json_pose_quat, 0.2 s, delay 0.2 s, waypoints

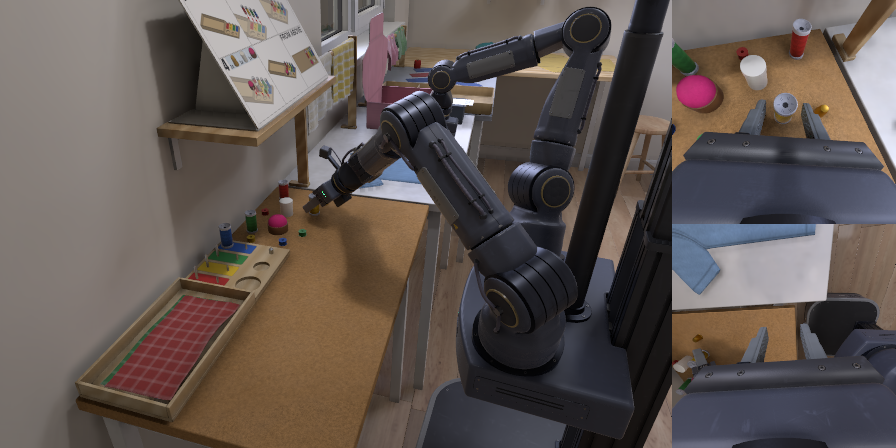R 344 -324 892, 9 1 -100, -99 -9 -9, 46. L 607 -165 792, 71 -19 -68, -26 -97 0, 50. Base. Camera 104 907 1405, 33 -80 -50, -93 -37 -1
{"right": {"position": [0.344, -0.324, 0.892], "rotation": [0.033, -0.737, 0.674, -0.032], "gripper": 0.046}, "left": {"position": [0.607, -0.165, 0.792], "rotation": [0.053, 0.909, -0.117, 0.396], "gripper": 0.050}, "base": [0.000, 0.000, 0.000]}

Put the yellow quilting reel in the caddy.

{"right": {"position": [0.343, -0.323, 0.892], "rotation": [0.039, -0.737, 0.674, -0.035]}, "left": {"rotation": [0.050, 0.910, -0.118, 0.393], "gripper": 0.043}}
